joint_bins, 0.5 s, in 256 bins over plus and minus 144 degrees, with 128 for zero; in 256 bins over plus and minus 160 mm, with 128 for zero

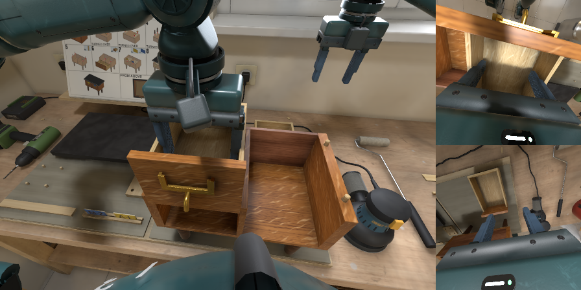R joints 103 22 -87 51 94 -103 30, 599 -194 313, 0 0 -100, 1 -100 0, 60. L joints 105 29 -78 120 111 -99 -86, 320 67 309, 0 -1 -100, -1 100 -1, 92. Torso joints 490. Base. Head 8 45. Camera 110 11 540, 70 10 -71, 14 -99 0

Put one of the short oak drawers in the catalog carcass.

128 128 128 128 128 128 128 139 124 128 126 130 123 130 129 255 128 128 128 128 128 128
